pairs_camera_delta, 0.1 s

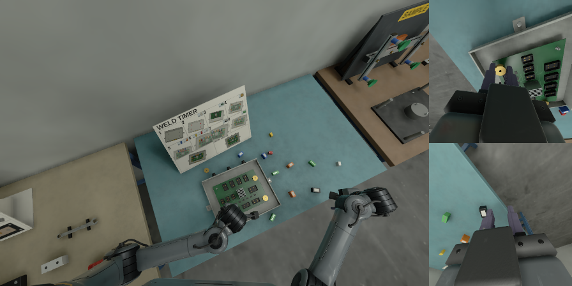R 514 256 735, 0 37 93, -4 93 -37, 32. L 59 315 744, 0 36 93, 11 -93 36, 24. Base. Camera 1714, 0 -36 -93

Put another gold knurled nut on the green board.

R: position x=+0 y=+0 z=+0 | L: position x=+1 y=+1 z=+2 rotation rx=+0.0 ry=+0.0 rz=-0.3 grip=-10 | base forward=+0 left=+0 turn_left=+0.0
